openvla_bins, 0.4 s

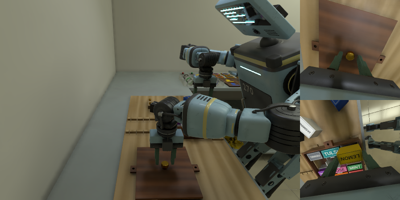R 282 -8 976, -2 92 38, 100 1 4, 71. L 54 221 657, -1 92 39, 100 -1 4, 45. Base. Camera 511, 2 -92 -39

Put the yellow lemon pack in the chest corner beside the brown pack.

128 146 136 128 128 128 158 128 128 128 128 128 128 104 128 128 128
